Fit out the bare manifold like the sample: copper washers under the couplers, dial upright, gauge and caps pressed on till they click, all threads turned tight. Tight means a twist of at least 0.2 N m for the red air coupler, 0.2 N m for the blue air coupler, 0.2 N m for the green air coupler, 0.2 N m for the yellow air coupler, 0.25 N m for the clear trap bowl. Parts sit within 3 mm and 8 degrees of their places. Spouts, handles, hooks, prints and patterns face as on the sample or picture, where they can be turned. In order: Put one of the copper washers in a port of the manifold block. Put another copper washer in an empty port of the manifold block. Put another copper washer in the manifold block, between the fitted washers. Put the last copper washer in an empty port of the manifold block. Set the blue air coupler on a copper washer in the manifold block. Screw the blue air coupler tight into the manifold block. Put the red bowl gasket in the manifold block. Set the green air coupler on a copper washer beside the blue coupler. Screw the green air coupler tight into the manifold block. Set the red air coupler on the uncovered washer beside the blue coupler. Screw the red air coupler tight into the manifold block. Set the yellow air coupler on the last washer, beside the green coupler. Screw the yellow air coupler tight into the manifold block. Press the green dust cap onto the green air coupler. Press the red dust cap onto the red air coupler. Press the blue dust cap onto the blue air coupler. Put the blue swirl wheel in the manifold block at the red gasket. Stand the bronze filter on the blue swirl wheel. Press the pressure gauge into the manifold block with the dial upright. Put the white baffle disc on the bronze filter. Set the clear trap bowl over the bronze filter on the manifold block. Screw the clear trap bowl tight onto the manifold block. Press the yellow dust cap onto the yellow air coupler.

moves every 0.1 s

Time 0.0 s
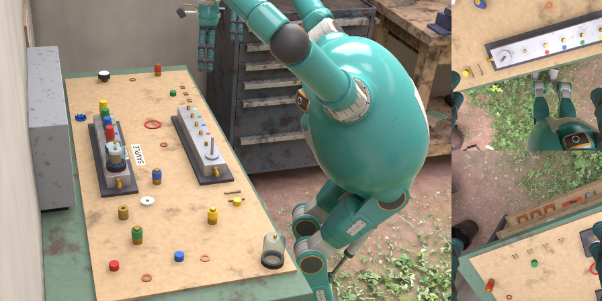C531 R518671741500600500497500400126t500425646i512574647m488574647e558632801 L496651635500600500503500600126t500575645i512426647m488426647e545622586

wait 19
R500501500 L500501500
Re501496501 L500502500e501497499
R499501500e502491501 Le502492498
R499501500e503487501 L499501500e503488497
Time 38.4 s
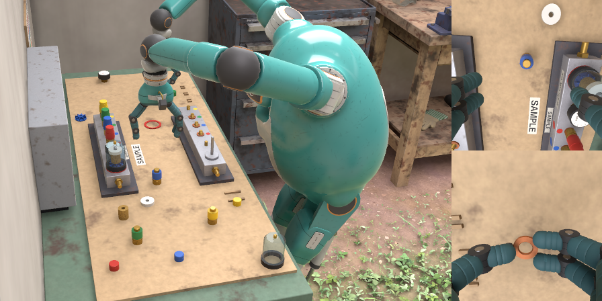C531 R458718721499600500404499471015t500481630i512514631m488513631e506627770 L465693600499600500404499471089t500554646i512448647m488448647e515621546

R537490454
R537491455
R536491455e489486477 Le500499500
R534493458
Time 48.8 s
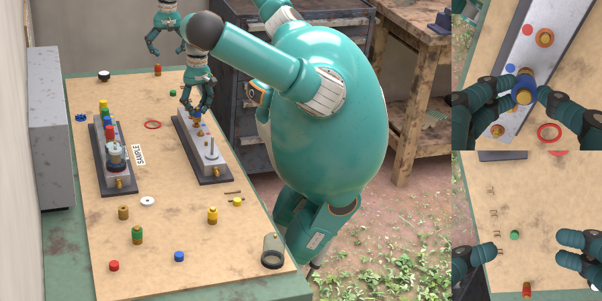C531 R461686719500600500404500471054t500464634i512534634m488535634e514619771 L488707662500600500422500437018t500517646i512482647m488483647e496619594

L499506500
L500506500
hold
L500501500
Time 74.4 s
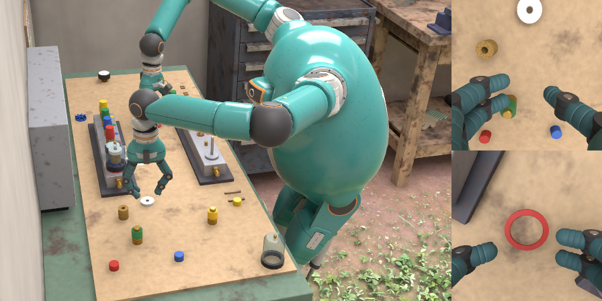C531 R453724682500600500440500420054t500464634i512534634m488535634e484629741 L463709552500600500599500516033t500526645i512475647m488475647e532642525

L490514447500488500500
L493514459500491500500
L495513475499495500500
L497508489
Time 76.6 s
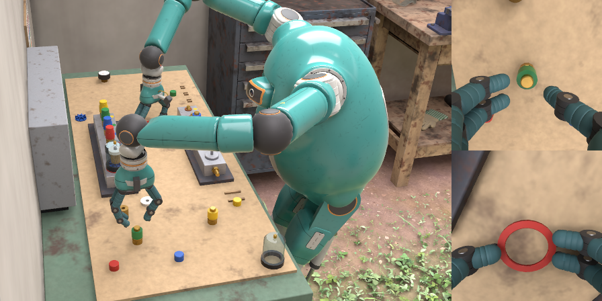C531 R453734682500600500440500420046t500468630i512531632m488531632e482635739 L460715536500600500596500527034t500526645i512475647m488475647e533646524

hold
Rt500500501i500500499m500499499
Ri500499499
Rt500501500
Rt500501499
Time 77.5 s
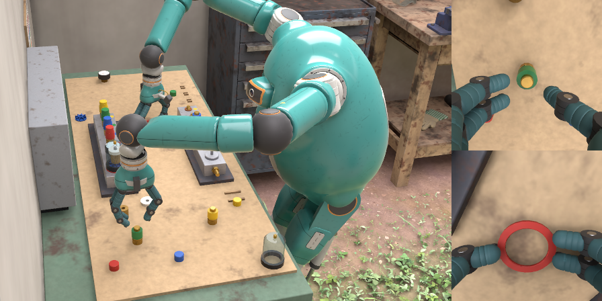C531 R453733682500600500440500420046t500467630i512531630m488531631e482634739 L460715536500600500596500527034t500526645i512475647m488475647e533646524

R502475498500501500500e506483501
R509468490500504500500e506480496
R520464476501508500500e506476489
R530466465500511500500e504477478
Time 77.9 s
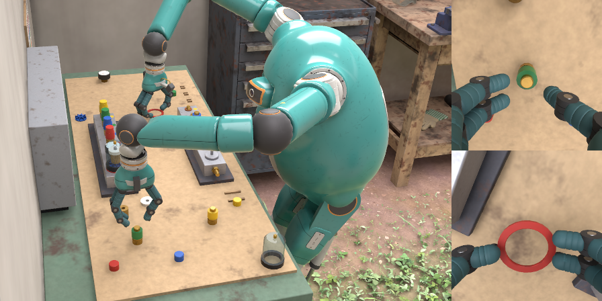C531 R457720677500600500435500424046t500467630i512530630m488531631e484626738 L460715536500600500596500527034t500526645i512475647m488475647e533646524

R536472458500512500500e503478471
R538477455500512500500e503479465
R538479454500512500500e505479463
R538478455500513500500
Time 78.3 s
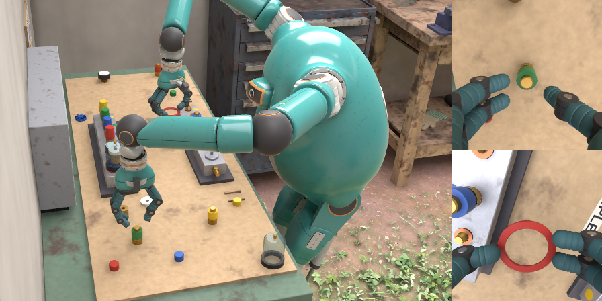C531 R472709658500600500422500437046t500467630i512530630m488531631e485617723 L460715536500600500596500527034t500526645i512475647m488475647e533646524

R539477454500513500500
R539480455500512499500
R538478455499512500500e515483458
R538478455499512500500e521482458
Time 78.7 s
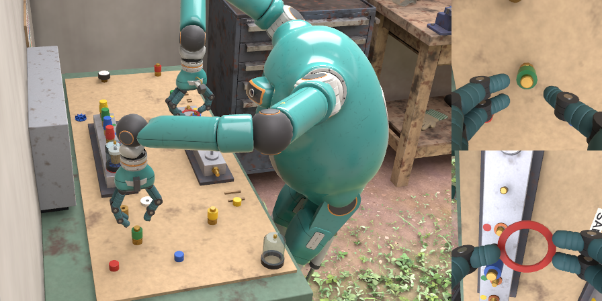C531 R488699637500600501412500452046t500467630i512530630m488531631e490609705 L460715536500600500596500527034t500526645i512475647m488475647e533646524

R538478454499512500500e523485456
R533493461500512499500e517496460
R525510469499510500500e512503465
R514530482499507500500e505510472
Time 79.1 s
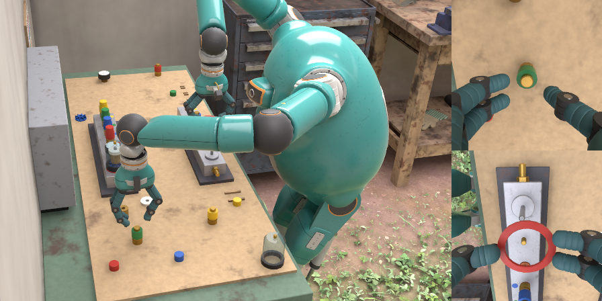C531 R501696619500600501405500468046t500467630i512530630m488531631e497606687 L460715536500600500596500527034t500526645i512475647m488475647e533646524

R505542493500504500500
R500541499
R499533501
R500522501
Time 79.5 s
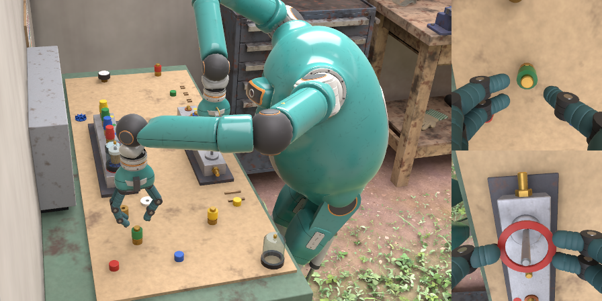C531 R503713617500600501404500472046t500467630i512530630m488531631e495613679 L460715536500600500596500527034t500526645i512475647m488475647e533646524

hold
R500502500
hold
hold
R500506499
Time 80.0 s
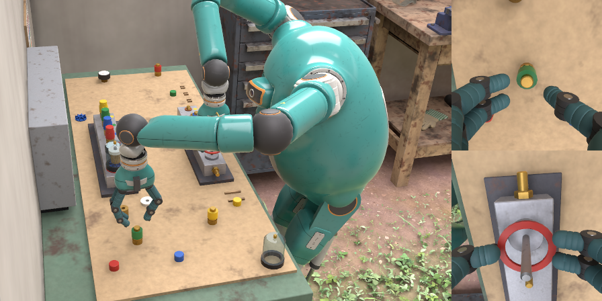C531 R503715617500600501404500472046t500467630i512530630m488531631e494614679 L460715536500600500596500527034t500526645i512475647m488475647e533646524

R500512499
R500512499
R500509500499500500500e502502495
R500508500
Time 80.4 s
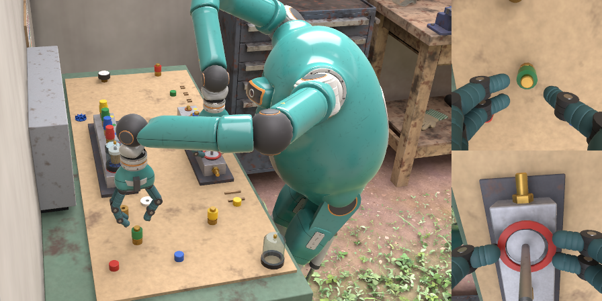C531 R503720617500600500404500472046t500467630i512530630m488531631e494616677 L460715536500600500596500527034t500526645i512475647m488475647e533646524

R500507500
R500505500
hold
hold
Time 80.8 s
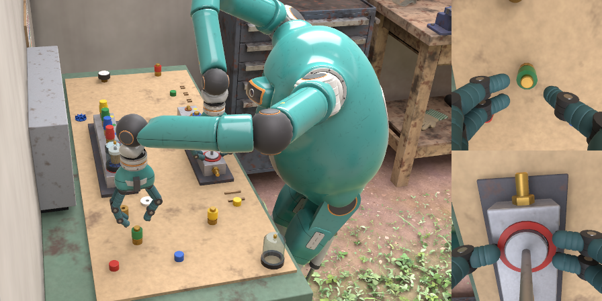C531 R503722617500600500404500471046t500467630i512530630m488531630e494617676 L460715536500600500596500527034t500526645i512475647m488475647e533646524

Rt500501500m500499500 L501510500
Ri500499500 L501520500
Rt500499501i500501500m500501500 L501522500
R500498501 L500516500t500497500i500504500m500504500
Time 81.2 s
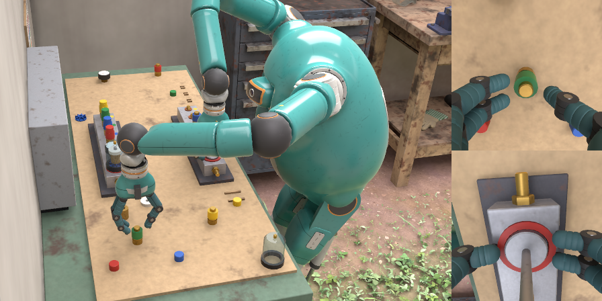C531 R503722617500600500404500471046t500467630i512530630m488531631e494617676 L460721536500600500596500527034t500526645i512475647m488475647e532648523

R499489504t500498502i500502502m500502502 L500509500t500496500i500505500m500505500
R496480510t500496507i500508510m500508510 L500503500t500496500i500505500m500505500
R489478527t500488514i500515515m500514515 Lt500496500i500505500m500505500
R482480545t500481513i500519513m500519513e490481546 Lt500496500i500505500m500505500
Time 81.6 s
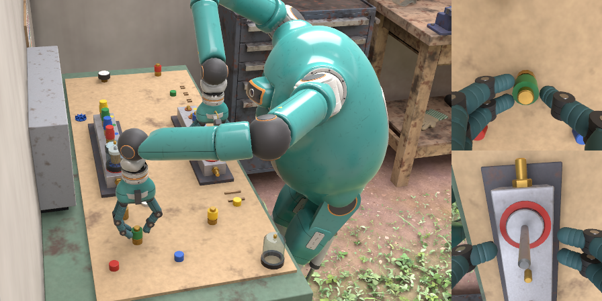C531 R501715623500600500404500471061t500461638i512539640m488540640e493612684 L460724536500600500596500527024t500521645i512480647m488480647e532649523

R478486556500499500500e490483554 L499500501500499500500t500496500i500505500m500505500
R477491559e493487557 Lt500501500i500500499m500505500e499499500
R477495560501499499500e494493559 Lt500498499i500502499m500501499
R477496559t500500499e497498558 Lt500494498i500505498m500503498
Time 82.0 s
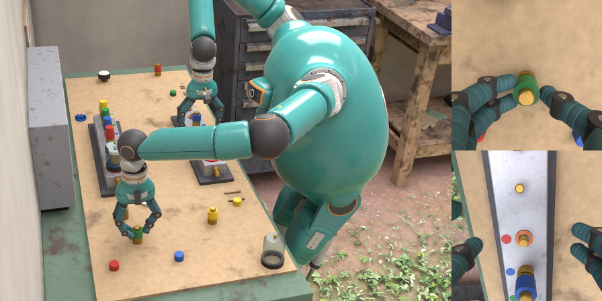C531 R492711649500600500405500470090t500446646i512553647m488553647e491607709 L460725536501600500596499528021t500521645i512482646m488484647e531649524

R476494558 Lt500489497i500508498m500505498
R477498559501499500500 Lt500492498i500506499
R477497559e510505560
R476497559e515507559 L500499500i500507498
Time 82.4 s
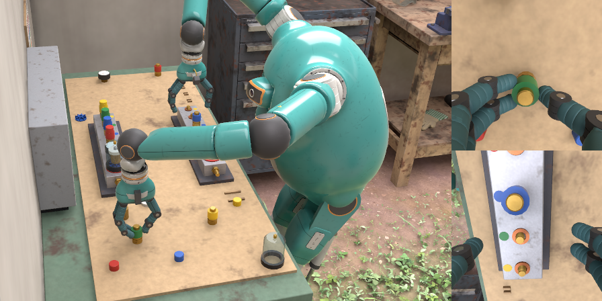C531 R483708675500600500405500469090t500446646i512553647m488553647e495608736 L460724536500600500596500528019t500519645i512482647m488484646e532648524

R477497559500499500500e519511558 Lt500493497
R477497558e520520559 Lm500506498
R476496558e523522554 Lt500492497
R476498559501499500500e524526549
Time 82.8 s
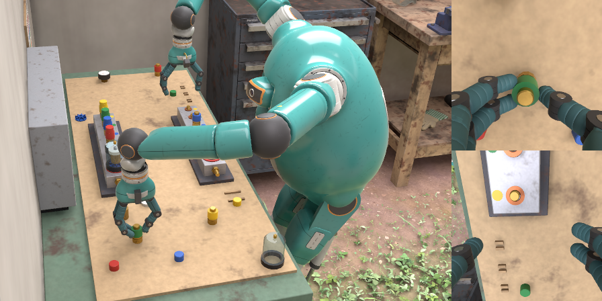C531 R474707701500600499405500468090t500446646i512553647m488553647e505615761 L460724536500600500596500528019t500519645i512482647m488484646e532648524

R477497558e526525543 Li500508497
R476496559
R476497558501499500500
R477497558 Lt500491497m500507498
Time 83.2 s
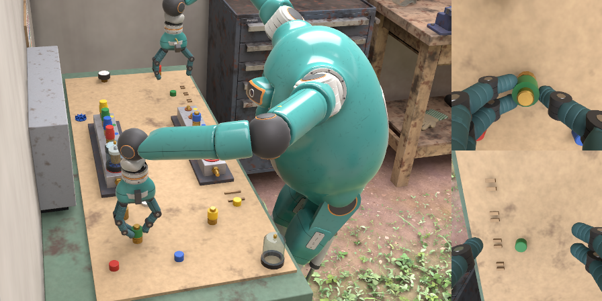C531 R465706727500600499406500467090t500446646i512553647m488553647e517625777 L460724536500600500596500528018t500519645i512483647m488484646e532648524

R476497559
R476497558
R476497558500499500500
R477497558 Li500508497
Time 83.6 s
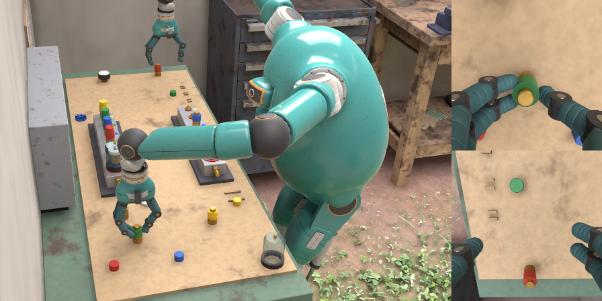C531 R456704754500600499406500466090t500446646i512553647m488553647e523630782 L460724536500600500596500528018t500519645i512483646m488484646e532648524

R477499558501499500500 Lt500490496
R478502554501499501500
R482505541
R488507528
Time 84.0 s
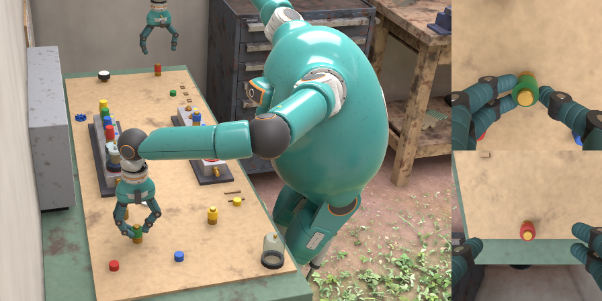C531 R448705777500600499406500465090t500446646i512553647m488553647e521632782 L460724536500600500596500528018t500519645i512483646m488484647e532648524

R494506514
hold
hold
hold
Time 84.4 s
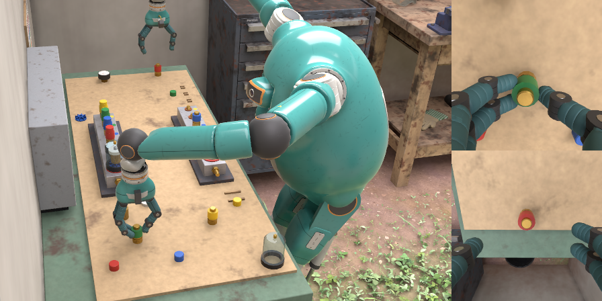C531 R447707780500600500406500465090t500446646i512553647m488553647e520633782 L460724536500600500596500528018t500519645i512483646m488484647e532648524

L500491503
L501483509500496500500
L504480525500482500500
L506482542500467500500
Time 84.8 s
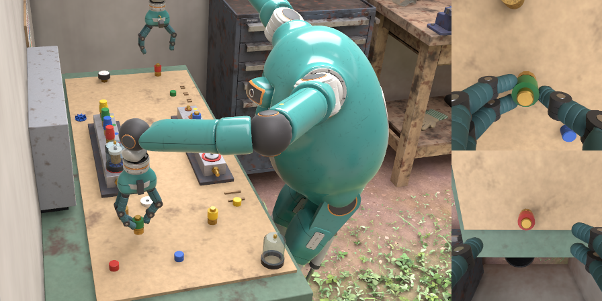C531 R447706780500600500406500465090t500446646i512553647m488553647e520633782 L461718541500600500592500539018t500519645i512483646m488484647e533646524

L507484552500460500500
L507485556500457500500
L507487558500456500500e485490509
L507488558500455500500
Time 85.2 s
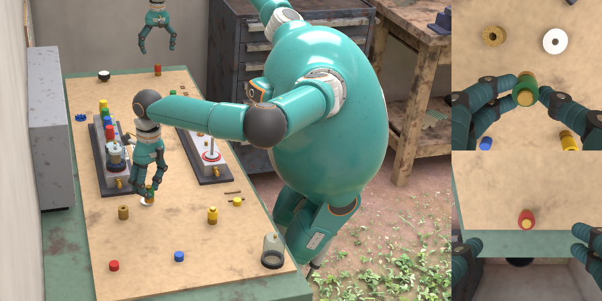C531 R447707780500600500406500465090t500446646i512553647m488553647e520633782 L465712565499600500553501585018t500519645i512483646m488484647e529643526

L508488558501455499500
R500499500 L507487556501456500500
L507488557500455500500
L507489558500455500500e471489524
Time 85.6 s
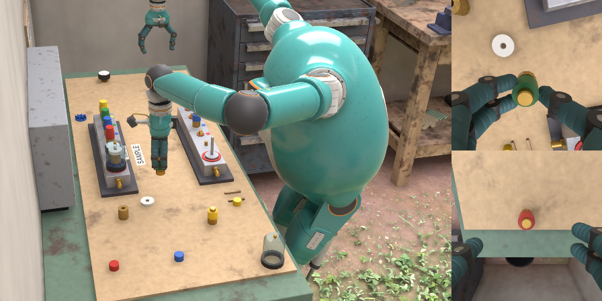C531 R447706780500600500406500465090t500446646i512553647m488553647e520633782 L469706590500600499489500599018t500519645i512483646m488484647e518640534

L507488558501455500500e471487528
L508488559501454500500e470487533
L508488560500453500500
L507488559500454500500
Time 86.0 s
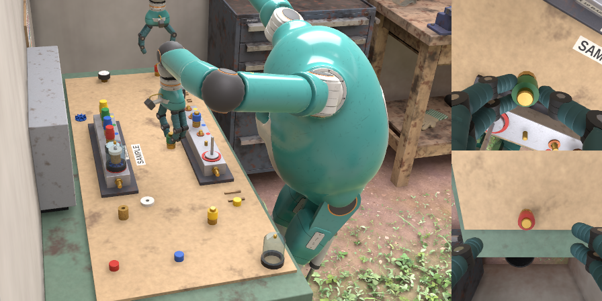C531 R447706780500600500406500465090t500446646i512553647m488553647e520633782 L474701616500600499429500571018t500519645i512483646m488484647e506634549

L507487559501454500500
L507487560501453500500
R500500500500499500500 L507488560500453500500e481481552
L508489561500453500500t500491497i500509497m500508497e486479555
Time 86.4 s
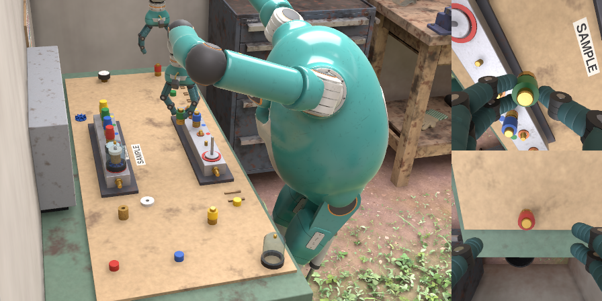C531 R447706780500600500406500465090t500446646i512553647m488553647e520633782 L478696642500600499400500510018t500519645i512483646m488484647e497627570

L508493560500454500500
L507497559501455501500
L506505553501461501500
L505513544501471500500
